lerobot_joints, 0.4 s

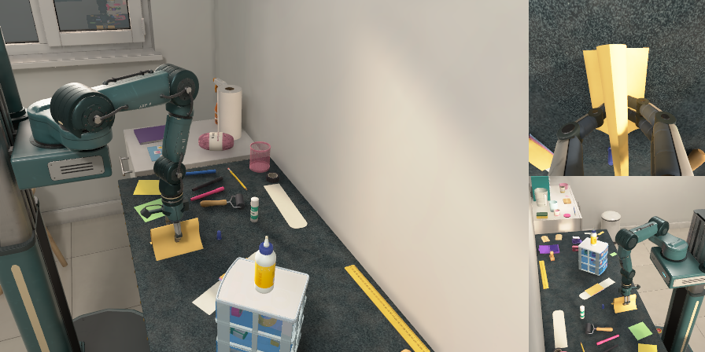R joints 65 -91 81 117 1 -18 -69, 300 -41 39, 0 0 -100, -6 100 0, 14, tips 0 -14 121, 10 15 122, -10 14 122. Torso joints 810. Camera 154 -1012 834, 34 78 -52, 93 -37 4
{"j1.pos": 65.5, "j2.pos": -91.2, "j3.pos": 80.9, "j4.pos": 116.9, "j5.pos": 0.6, "j6.pos": -17.7, "j7.pos": -68.5, "grip.pos": 13, "thumb_x.pos": 0.0, "thumb_y.pos": -13.8, "thumb_z.pos": 120.6, "index_x.pos": 9.7, "index_y.pos": 14.5, "index_z.pos": 121.9, "middle_x.pos": -9.7, "middle_y.pos": 14.3, "middle_z.pos": 122.0, "t1.pos": 810.1}

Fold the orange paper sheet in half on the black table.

{"j1.pos": 65.7, "j2.pos": -91.5, "j3.pos": 77.0, "j4.pos": 120.2, "j5.pos": 0.6, "j6.pos": -17.2, "j7.pos": -68.5, "grip.pos": 5, "thumb_x.pos": 0.0, "thumb_y.pos": -9.9, "thumb_z.pos": 119.6, "index_x.pos": 9.7, "index_y.pos": 10.8, "index_z.pos": 120.9, "middle_x.pos": -9.7, "middle_y.pos": 10.6, "middle_z.pos": 121.0, "t1.pos": 810.1}
